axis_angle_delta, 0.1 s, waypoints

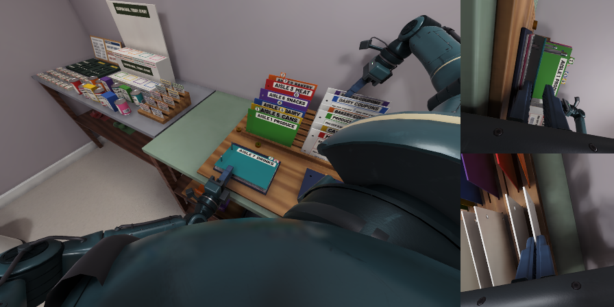R 293 -749 213, 31 14 -94, 41 -91 0, 2. L 360 -233 45, 44 -90 0, 0 0 100, 18. Base. Head -35 49. Camera 93 -45 515, 54 -38 -75, -58 -81 0

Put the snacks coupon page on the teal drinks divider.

right position: 0.0 0.0 1.5; rotation: -0.97 0.00 -0.26 0.3; gripper: 0.0
left position: -0.3 0.0 0.0; rotation: -0.08 -0.54 -0.84 0.5
base: 0.0 0.0 0.0
